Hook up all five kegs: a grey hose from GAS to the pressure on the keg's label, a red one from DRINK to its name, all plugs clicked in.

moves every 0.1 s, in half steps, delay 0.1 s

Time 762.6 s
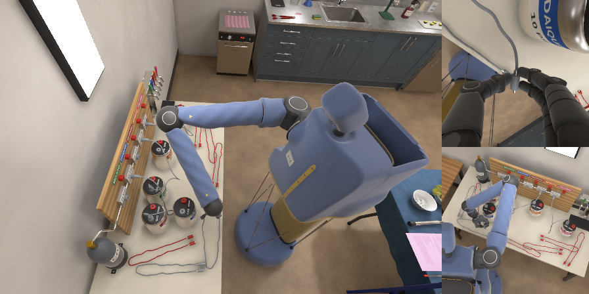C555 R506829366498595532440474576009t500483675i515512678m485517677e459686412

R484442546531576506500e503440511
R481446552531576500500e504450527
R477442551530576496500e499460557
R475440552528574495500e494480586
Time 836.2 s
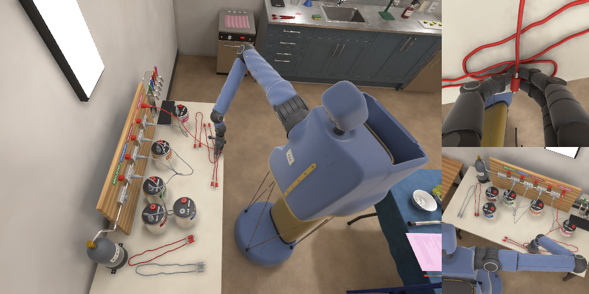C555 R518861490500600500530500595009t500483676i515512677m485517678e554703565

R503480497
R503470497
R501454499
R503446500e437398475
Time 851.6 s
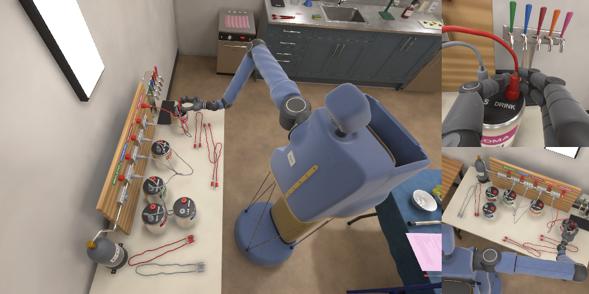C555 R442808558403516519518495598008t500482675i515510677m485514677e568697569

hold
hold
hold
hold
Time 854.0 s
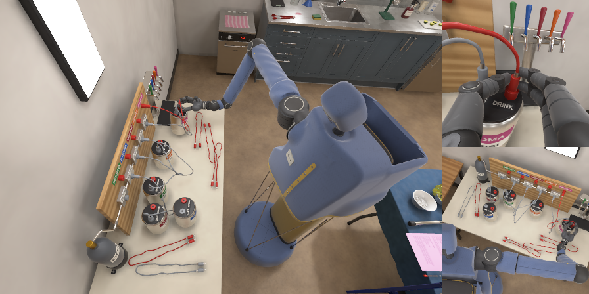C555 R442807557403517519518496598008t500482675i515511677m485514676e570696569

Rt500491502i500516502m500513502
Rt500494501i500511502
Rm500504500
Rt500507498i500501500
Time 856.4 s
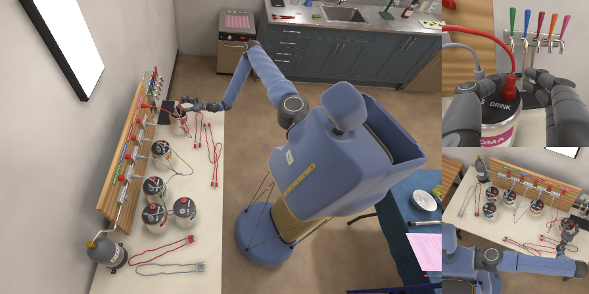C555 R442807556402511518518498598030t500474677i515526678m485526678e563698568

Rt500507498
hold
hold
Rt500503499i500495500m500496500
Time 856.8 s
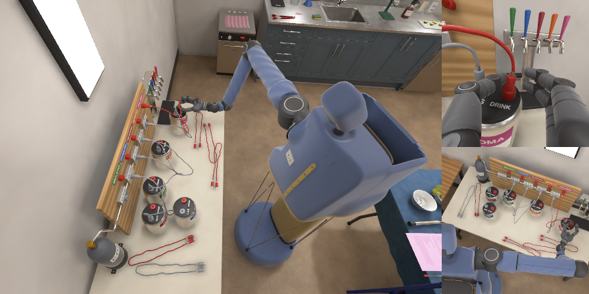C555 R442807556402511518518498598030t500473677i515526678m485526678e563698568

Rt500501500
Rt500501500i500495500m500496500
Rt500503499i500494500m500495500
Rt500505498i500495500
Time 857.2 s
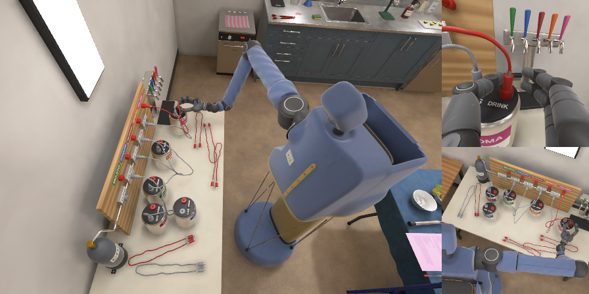C555 R442808556402511518518498598032t500467678i515522678m485522678e563698568

Rt500505498i500494500m500496500
Rt500505498i500494500m500495500
Rt500505498i500494499
Rt500504498i500494499m500495500
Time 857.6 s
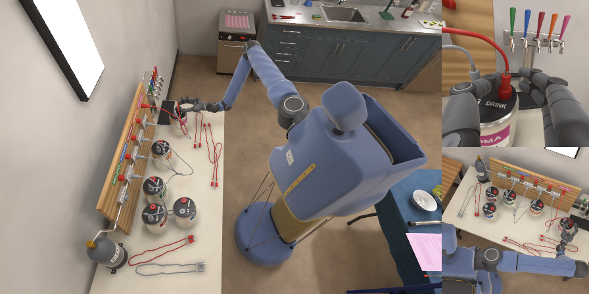C555 R442808556402511518518498598031t500462678i515514678m485517678e563698568

Rt500504499i500495500m500495500
Rt500503499i500496500m500495500
Rt500503499i500497500m500495500
Rt500503499m500495500
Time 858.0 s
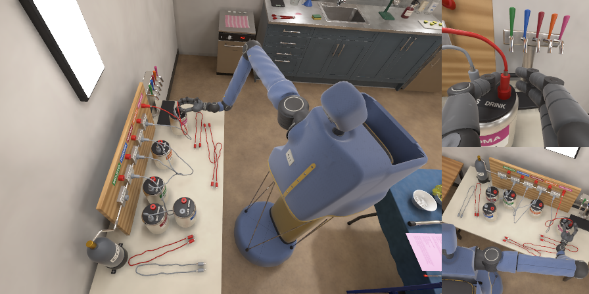C555 R442808557402511519518498598027t500460678i515508678m485511678e563698568

Rt500508498i500497499m500498499
Rt500517496i500492496m500493496
Rt500526492i500485493m500487493
Rt500529490i500485492m500485492
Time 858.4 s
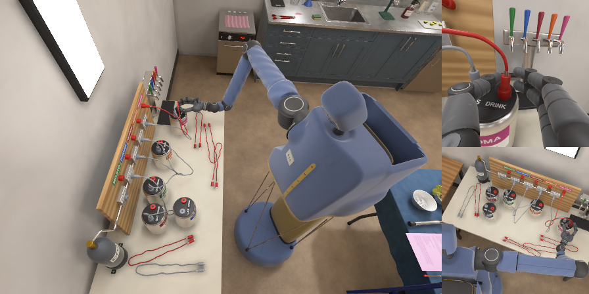C555 R442808556402511518518498598017t500464677i515503675m485505676e563698568

Rt500526491i500488494m500488494
hold
Rm500488495
Ri500489495
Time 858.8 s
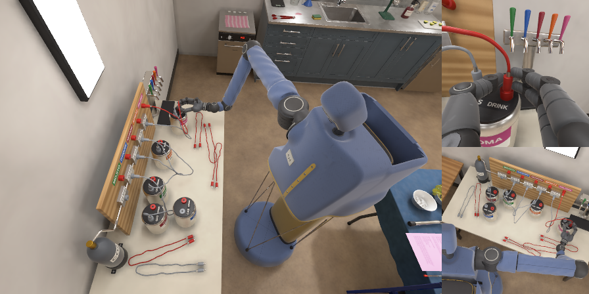C555 R442808556402511519518498598010t500468676i515499674m485502674e563698568

hold
hold
hold
R507494502500500503500
R506494500500500506500
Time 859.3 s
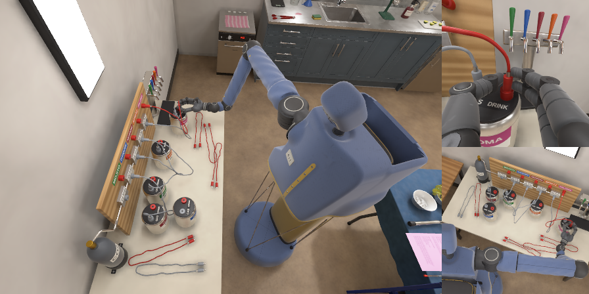C555 R442808557402511519519498598010t500468676i515499674m485502675e563698568

R506494500
hold
hold
R506490500
R506486500
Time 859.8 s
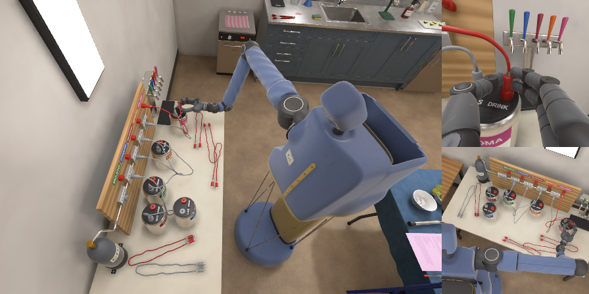C555 R443808557402509519519498598010t500468676i515499674m485502675e560699567

hold
hold
hold
hold
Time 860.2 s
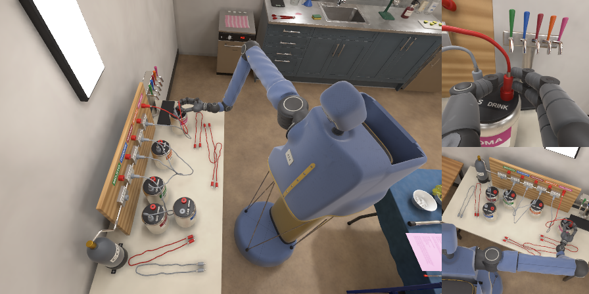C555 R443807557402509519519498598010t500468676i515499674m485502675e561699567

R501490499t500525491i500487494m500487494
R501492499
hold
hold
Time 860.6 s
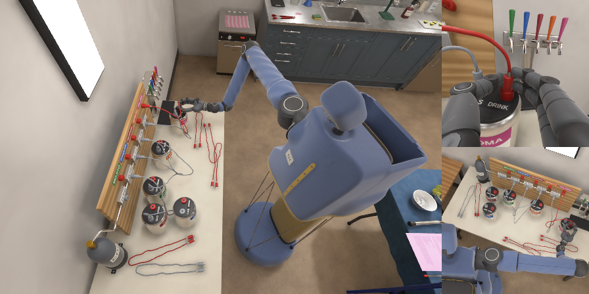C555 R443807557402509519519498598010t500469676i515499675m485503675e561699567

hold
Rt500518495i500499498m500497498
Rt500504499i500519502m500518502
Rt500494501i500527503m500527503
Rt500491501i500533503m500526502
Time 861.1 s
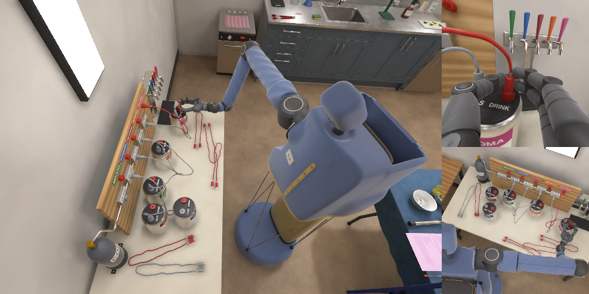C555 R442807556402508519519498598017t500470676i515508676m485511676e561699567

R506500500t500490501m500521501
Rt500496500m500511500
hold
Rt500501500
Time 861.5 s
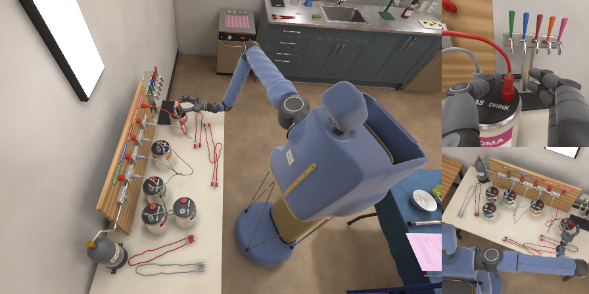C555 R443807557402508519519499598053t500461677i515536678m485536678e561699567

hold
hold
hold
R504496499
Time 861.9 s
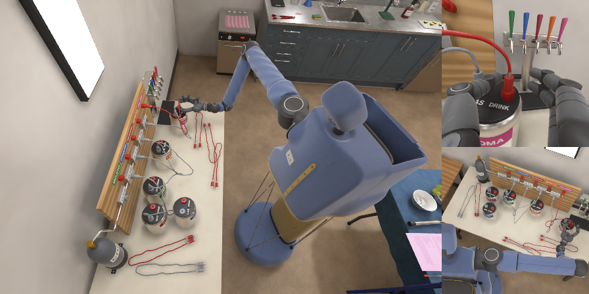C555 R443807557402508519519499598052t500462677i515537678m485537678e561699567

R510494499
R518492496
R530490493e496496501
R534490492e493494501
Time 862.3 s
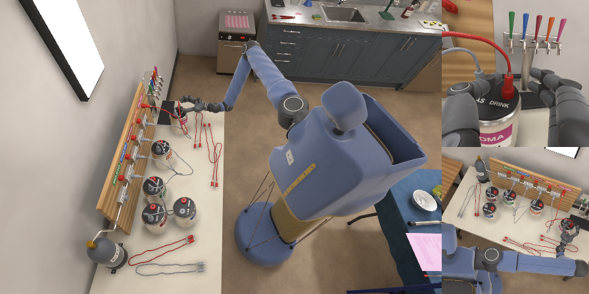C555 R445807556402509519519499598052t500462677i515537678m485537678e562698567

R526494495
hold
hold
hold
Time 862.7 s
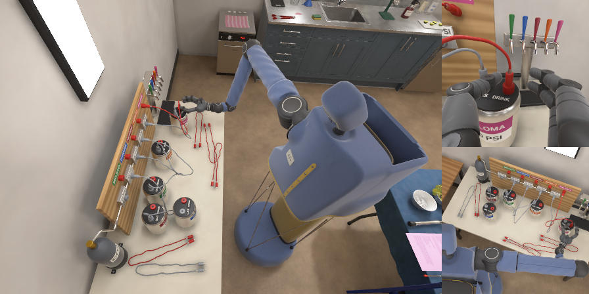C555 R449806556402509519519499598052t500462677i515537678m485537678e562697568

R521490493t500504500i500495500m500496500
R545480489t500512500i500487500m500488500
R568474487t500512500i500488500m500488500e518484507
R577470484t500507499i500494499m500494499e523482506
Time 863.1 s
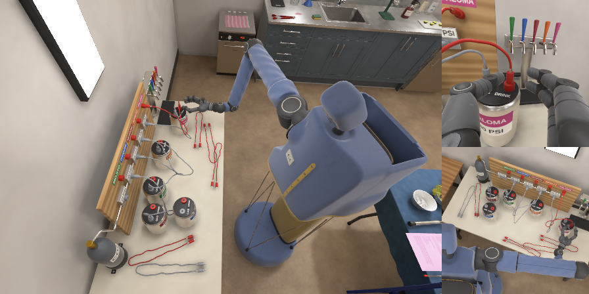C555 R455804554402509519519499598038t500469677i515529678m485530678e565696568

R574474484t500503500i500497500m500496500e525486506
R567476486t500507498i500493498m500494498
R562480487t500501500i500499500m500499500
R558480488504494501500e528490506
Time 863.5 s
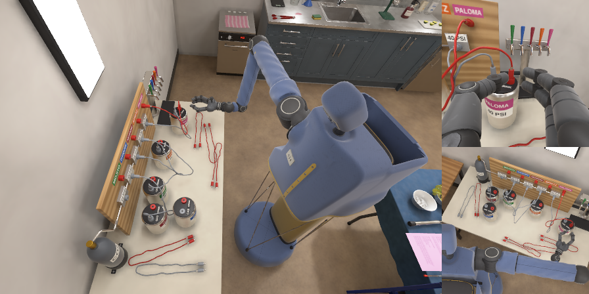C555 R470799551402509519519499598023t500477676i515522677m485523677e572691570

R551482490520478500500m500502501e540482506
R541484488535462499500e541474505
R534488486545452501500e531470503
R524494482547448502500
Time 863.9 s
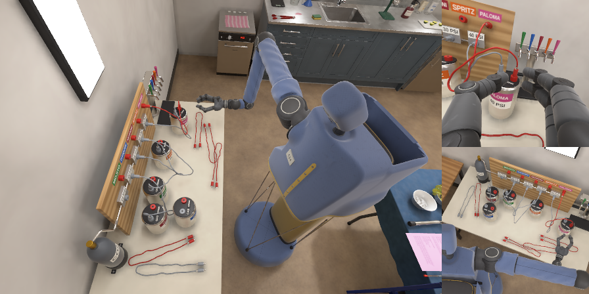C555 R480796549400508502501481598027t500475676i515524678m485524678e580686571

R520500478549446505500
R516506473549446508500
R513508471548448509500
R512510469548448512500
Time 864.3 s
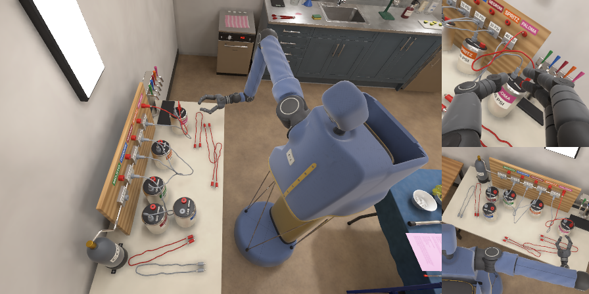C555 R484797543406509468468448580027t500475676i515524678m485524678e583682571

R510514468548446512500
R508518465546446513500
R506520463546446516500
R503522463545446518500
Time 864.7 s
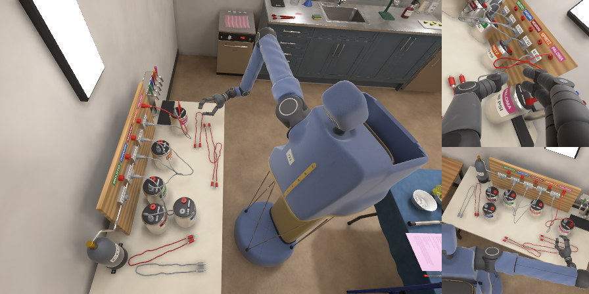C555 R486801535422516439452423541027t500475676i515524678m485524678e580679571

R501524463545446518500
R501524460545446518500
R502526462544446519500
R501526463542446518500
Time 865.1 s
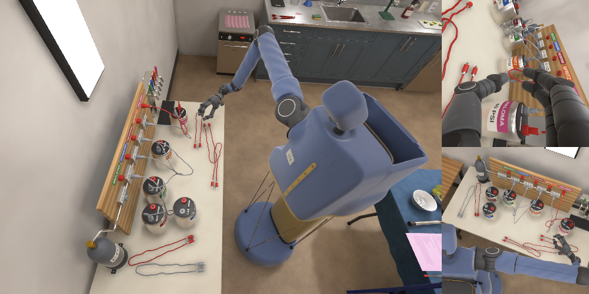C555 R487807527447530421456410495027t500475676i515524678m485524678e577676570

R499526467539448518500
R500524469535452516500
R500524469535452516500
R498524469535452516500
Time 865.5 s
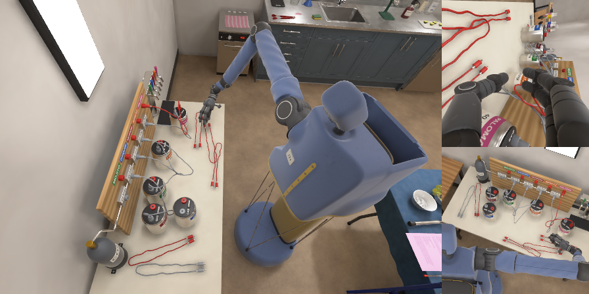C555 R488813521469544416474411463027t500475676i515524678m485524678e571671568

R498526469535452516500
R498528469535450519500
R499530467536446520500
R498532466538444519500
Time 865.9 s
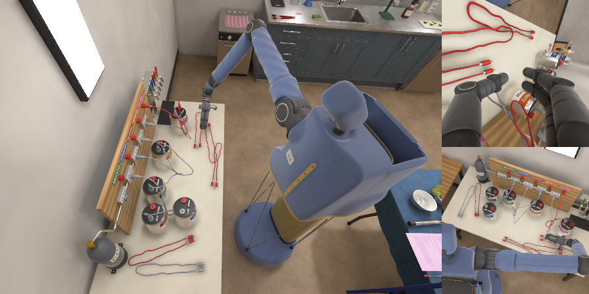C555 R488821514493564423508424436027t500475676i515524678m485524678e563666565

R495534466538442519500
R493534467538440522500e465544495
R493536470538440522500e476560501
R492536472536438523500
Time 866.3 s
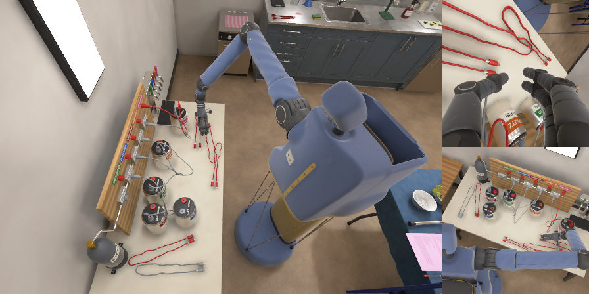C555 R487830508510582444548446431027t500475676i515524678m485524678e554670563

R489536474535436525500
R488538476534436526500
R486540477531436526500
R488540479531436526500
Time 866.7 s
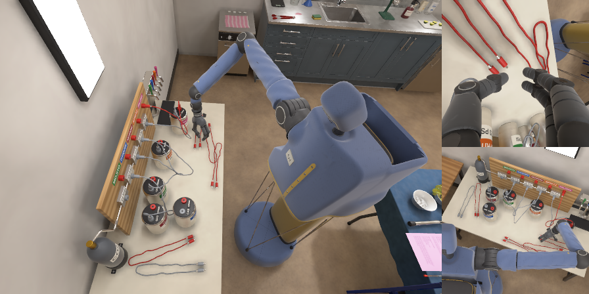C555 R484838504514595471583473452027t500475676i515524678m485524678e551684564

R489540483531436526500
R492538486531436526500
R495532489526444524500
R497516491517468514500
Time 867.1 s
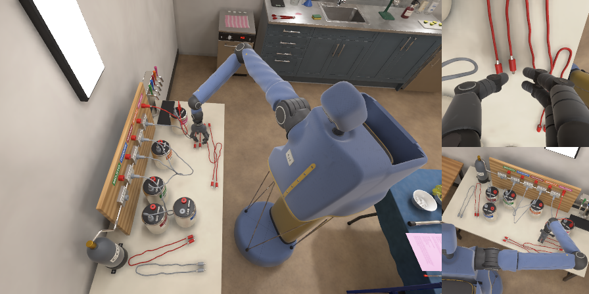C555 R482846502506600493599493488027t500475676i515524678m485524678e550701563

R501504496506490506500
hold
R501498499
hold
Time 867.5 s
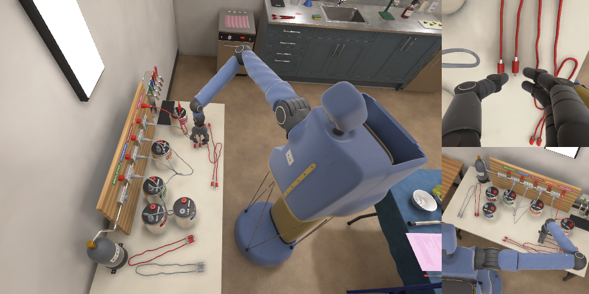C555 R482848501500600500600500502027t500475676i515524678m485524678e550704563

hold
R503506506
R503520514500498500500
R503528520
R501530521501498501500
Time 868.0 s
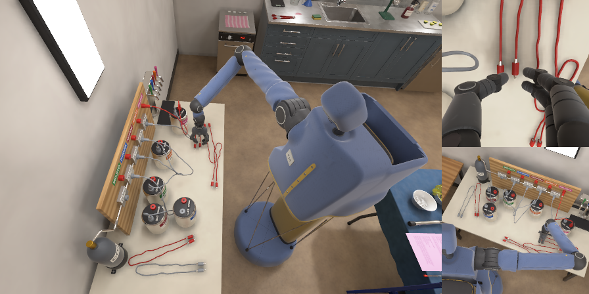C555 R482851503500600500600500502027t500475676i515524678m485524678e550705563

R501528516501498501500
R503524506
R503522500
R501518499
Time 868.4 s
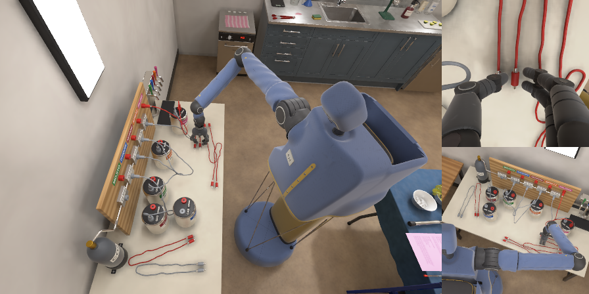C555 R482857506500600500600500504027t500475676i515524678m485524678e550708563

R500512497
hold
R503498497
hold
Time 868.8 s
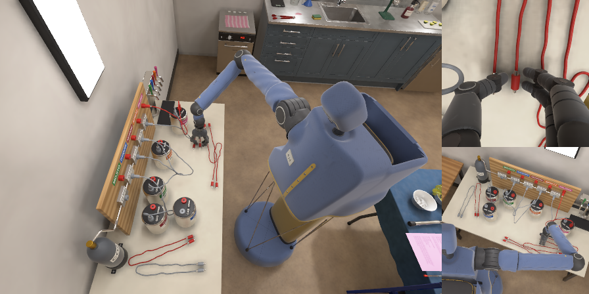C555 R482861506500600501600500504027t500475676i515524678m485524678e550711562

hold
hold
Ri500499500m500499500
Rt500504500i500496500m500495500
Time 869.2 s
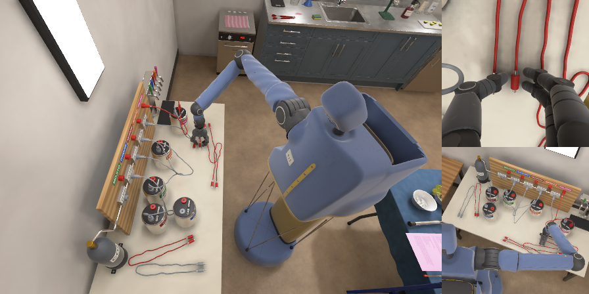C555 R482861506500600501600500504027t500475676i515524678m485524678e550711562

R501498499
Ri500496500m500495500
Rt500504500i500496500m500495500
Ri500496500m500495500
